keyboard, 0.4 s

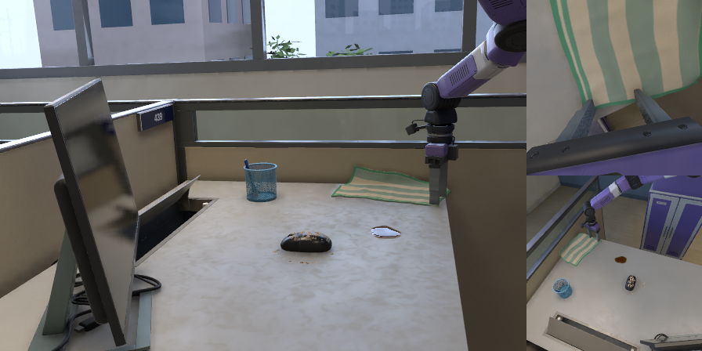R 441 420 1423, 0 100 -1, 49 1 87, 70. Camera 1184, -1 23 97, 100 5 0

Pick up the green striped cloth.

> a6 f1 s4 e2
